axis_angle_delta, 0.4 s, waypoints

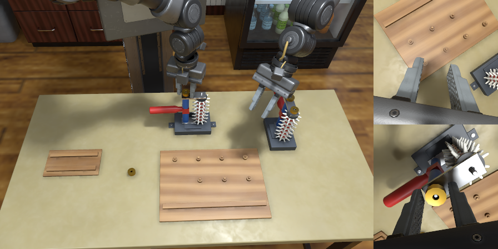R 366 34 941, 0 0 -100, 58 81 0, 33. L 545 198 1000, 25 -44 -86, -87 -50 0, 32. Base. Camera 1020 -176 1672, -57 19 -80, 29 96 2

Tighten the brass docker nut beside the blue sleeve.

right position: 0.0 0.0 0.0; rotation: 0.00 0.00 -1.00 50.2; gripper: 0.0
left position: 0.0 0.0 0.0
base: 0.0 0.0 0.0
